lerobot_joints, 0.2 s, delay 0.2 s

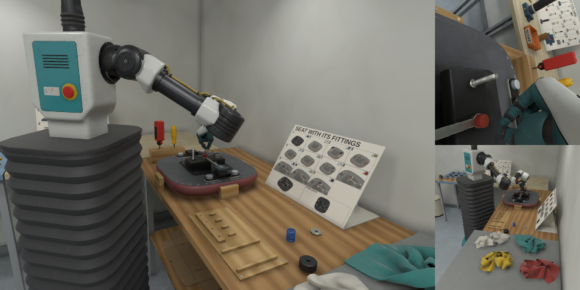R joints -6 59 117 84 -64 -70, 405 -331 129, 34 -5 -94, 14 99 0, 0, tips 14 43 123, 17 53 125, 6 44 67, -10 40 60, -21 40 55. Torso joints 399. Base. Camera -809 -595 473, 95 17 -26, 18 -98 2
{"j1.pos": -5.6, "j2.pos": 59.5, "j3.pos": 116.5, "j4.pos": 84.3, "j5.pos": -63.6, "j6.pos": -70.1, "grip.pos": 0, "thumb_x.pos": 14.3, "thumb_y.pos": 43.5, "thumb_z.pos": 123.2, "index_x.pos": 16.9, "index_y.pos": 53.4, "index_z.pos": 124.7, "middle_x.pos": 6.2, "middle_y.pos": 43.7, "middle_z.pos": 67.5, "ring_x.pos": -10.0, "ring_y.pos": 40.4, "ring_z.pos": 60.3, "little_x.pos": -21.3, "little_y.pos": 39.8, "little_z.pos": 54.8, "t1.pos": 398.7, "forward.pos": 0.0, "left.pos": 0.0, "turn_left.pos": 0.0}

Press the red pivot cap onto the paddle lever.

{"j1.pos": -1.4, "j2.pos": 55.6, "j3.pos": 114.4, "j4.pos": 83.7, "j5.pos": -72.0, "j6.pos": -68.3, "grip.pos": 0, "thumb_x.pos": 15.4, "thumb_y.pos": 43.6, "thumb_z.pos": 123.1, "index_x.pos": 16.5, "index_y.pos": 53.2, "index_z.pos": 124.7, "middle_x.pos": 6.2, "middle_y.pos": 44.7, "middle_z.pos": 66.0, "ring_x.pos": -10.0, "ring_y.pos": 41.4, "ring_z.pos": 57.3, "little_x.pos": -21.4, "little_y.pos": 41.0, "little_z.pos": 52.2, "t1.pos": 398.7, "forward.pos": 0.0, "left.pos": 0.0, "turn_left.pos": 0.0}
